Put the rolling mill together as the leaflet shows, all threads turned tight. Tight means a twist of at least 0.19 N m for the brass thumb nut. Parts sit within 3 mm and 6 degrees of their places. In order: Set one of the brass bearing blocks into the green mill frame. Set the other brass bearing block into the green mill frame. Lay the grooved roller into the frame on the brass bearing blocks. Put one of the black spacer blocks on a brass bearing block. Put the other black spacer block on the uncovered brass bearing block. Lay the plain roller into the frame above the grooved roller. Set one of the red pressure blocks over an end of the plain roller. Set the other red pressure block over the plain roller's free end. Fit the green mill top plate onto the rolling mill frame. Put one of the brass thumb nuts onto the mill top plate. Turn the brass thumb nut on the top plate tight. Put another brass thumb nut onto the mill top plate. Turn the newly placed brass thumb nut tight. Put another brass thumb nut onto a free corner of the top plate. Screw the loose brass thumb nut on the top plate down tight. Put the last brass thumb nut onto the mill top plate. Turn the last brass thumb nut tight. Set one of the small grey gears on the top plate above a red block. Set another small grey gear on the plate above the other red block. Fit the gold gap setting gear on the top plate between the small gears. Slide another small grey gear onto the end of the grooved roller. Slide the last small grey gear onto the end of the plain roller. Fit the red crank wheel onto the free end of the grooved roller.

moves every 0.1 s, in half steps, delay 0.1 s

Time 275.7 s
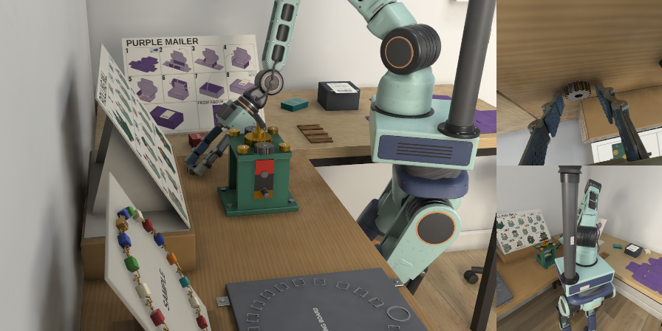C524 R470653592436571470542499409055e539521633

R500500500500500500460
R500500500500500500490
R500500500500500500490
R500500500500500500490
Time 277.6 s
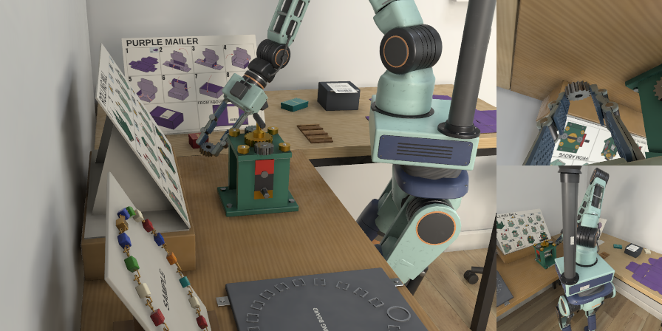C524 R479638591446575461581532451038e555507632

R511488495524444516500
R512488497524446516500
R514488497523446519500
R514488497523444519500
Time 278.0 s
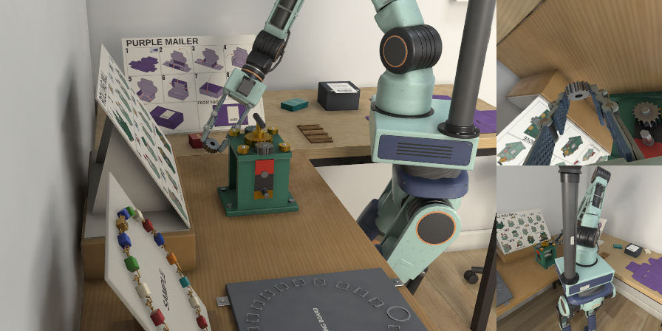C524 R481635590454577455587548494038e557505630

R514488498521444520500
R513488499519444520500
R512490497517444521500
R512490497517444521500
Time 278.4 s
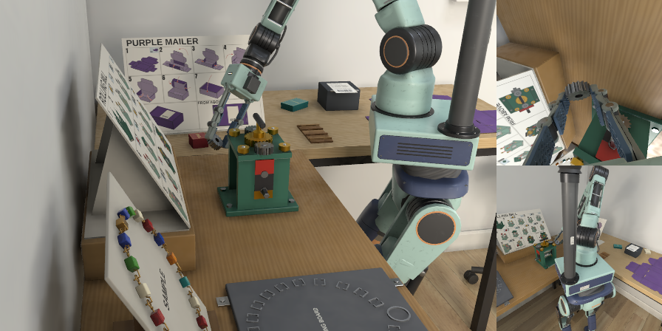C524 R484633590463578450572559538038e557503627

R514488497515444522500
R514486497514442524500
R513488499512444525500
R513490499510446524500
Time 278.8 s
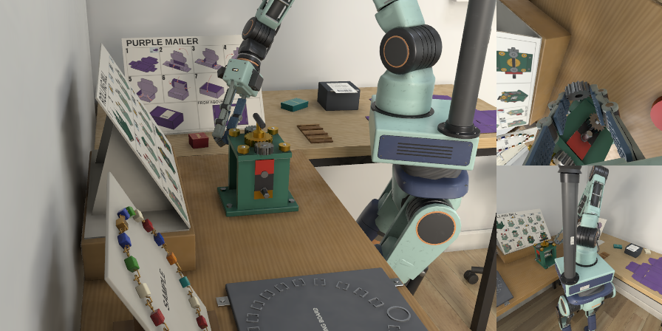C524 R487630589473579444531562572038e558503627

R512488497508444525500
R514488497508444525500
R514488497507444527500
R514488497505444528500
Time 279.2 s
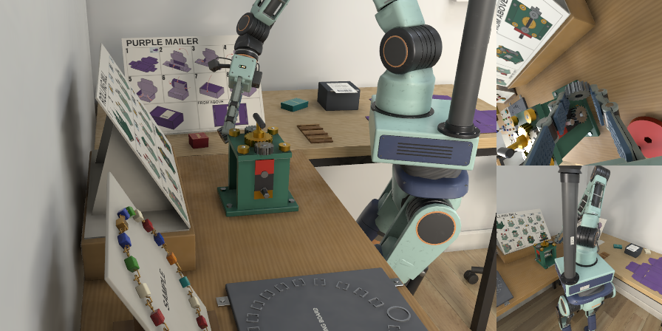C524 R490628589482578441492559580038e558504629

R513488499503444529500
R513488499502444527500
R512488497501444528500
R514490497499446529500
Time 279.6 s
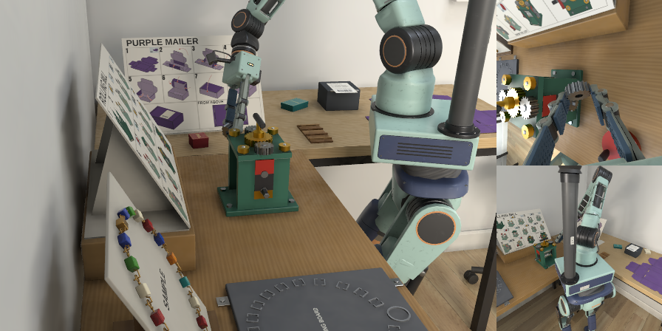C524 R493625589491577437447550569038e559506633

R514490498498446531500
R514490498495446530500
R514488497493446531500
R514488497493446531500
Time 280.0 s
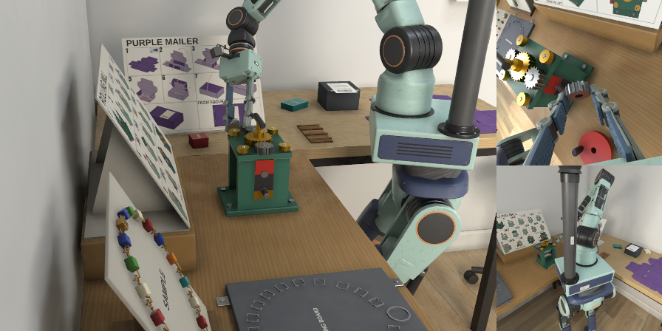C524 R496623588500575434414534538038e559509638

R514490498493448531500
R514492498491450530500
R512492497490454528500
R510494498492464523500
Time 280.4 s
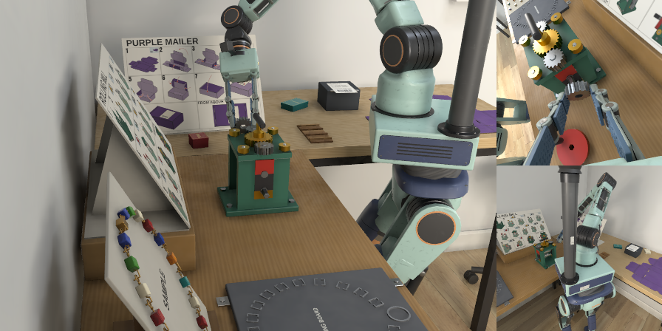C524 R499621587510572432401513499038e560514643

R508498499493474516500
hold
R500500500498496501500
hold
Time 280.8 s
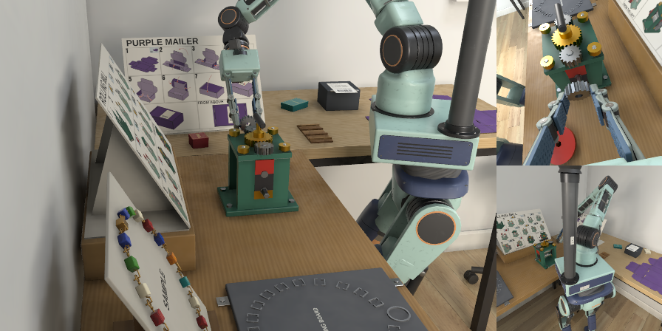C524 R500620587515571431402500479038e560517646

hold
R500520496501502497500
R501540491503502492500
R500550489503500490500
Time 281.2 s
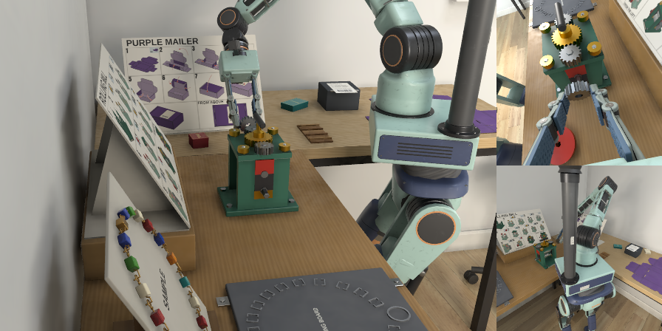C524 R500622587516571431402501479038e559518646

R499550487503500490500
R502534484503500492500
R505516481
R505504481
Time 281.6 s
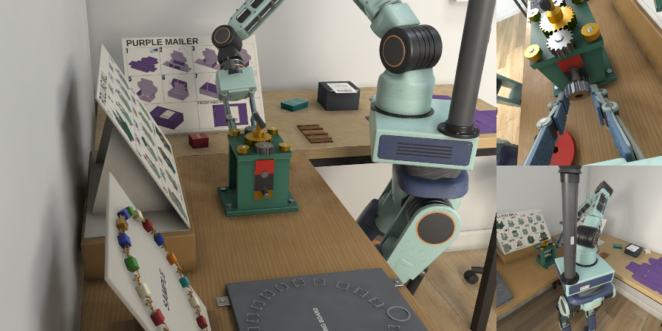C524 R501632584521571432403509479038e551524646

R504500483
R503498486499500503500
R503498490498500505500
R502498495496500512500
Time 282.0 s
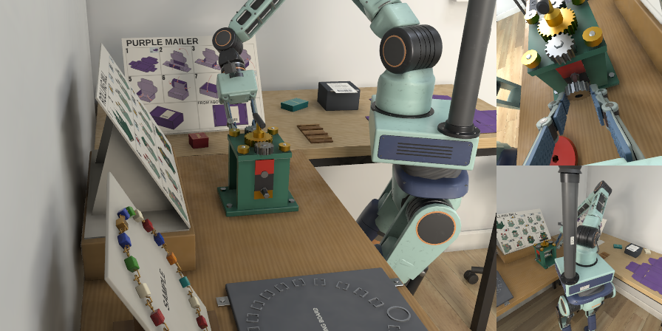C524 R502633580521571433403508479038e550523645

R502500499495500519500
R502498499495500519500
R502498495497500514500
R502498488498500501500
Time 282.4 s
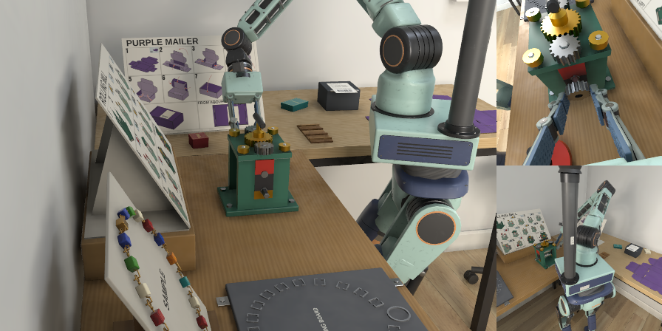C524 R502632579512571431402496479038e556523649

R502498484502500488500
R502500484
R503500486500500496500
R503498492
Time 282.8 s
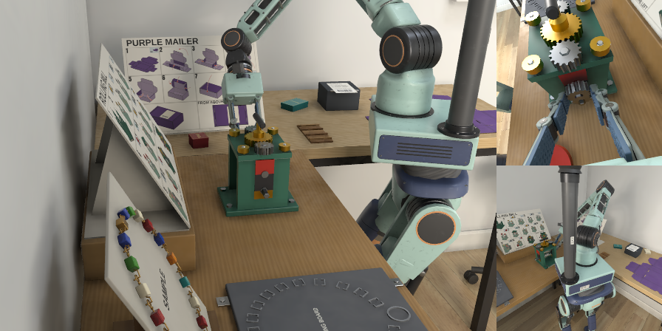C524 R502633576514571431402499479038e554522647

hold
hold
hold
R500500500500500500510
hold
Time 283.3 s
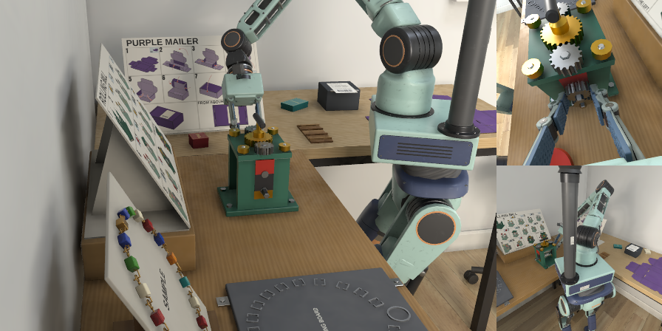C524 R503632575514571431402499479038e553522647

hold
hold
hold
hold
R496490521
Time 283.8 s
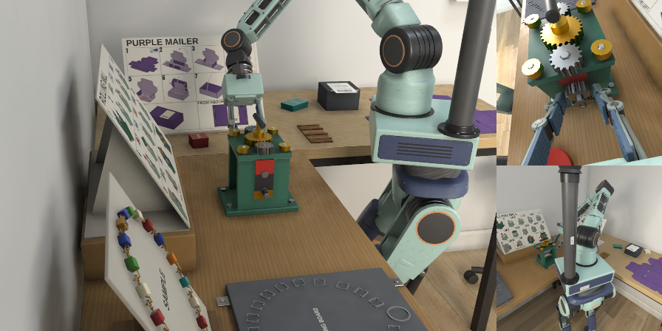C524 R503632575514571431402499479048e553522647

R491482542501502497500
R493480542506514483500
R498484531510526466500
R503490523512534456500
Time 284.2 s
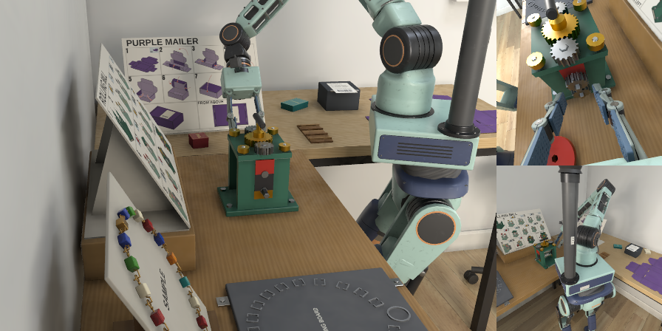C524 R502629582515572432401505484048e555520646

R509494522513538453500
R513498521515538453500
R513500521519540451500
R512502519519538451500
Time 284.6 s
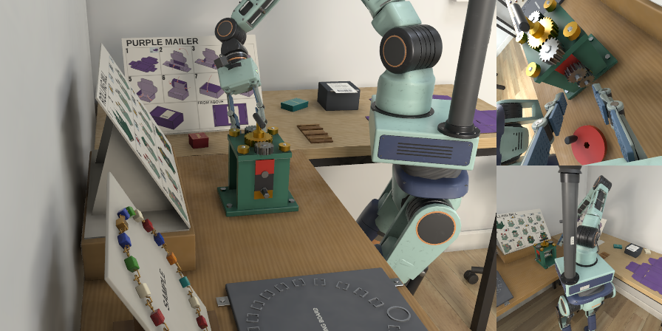C524 R503628587522572434409539513048e552516640

R516502517520538453540
R516504517520538455540
R516506517522540454540
R516506517522540454540
